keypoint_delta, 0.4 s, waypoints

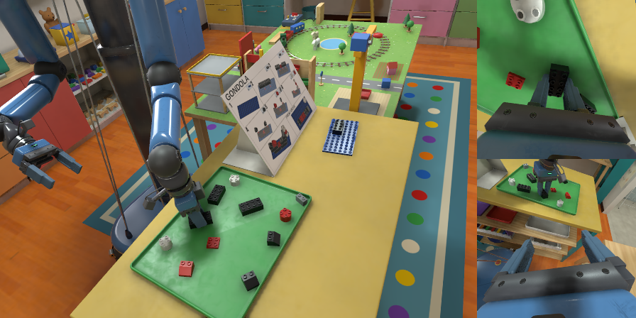R -551 550 651, 76 53 -38, -21 -35 -91, 94. L -189 683 576, 17 98 4, -23 0 97, 31. Base. Camera 709, -8 64 76, 99 12 0

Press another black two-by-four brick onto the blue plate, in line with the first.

R500500500 L510480501507500468493500528 B500500500
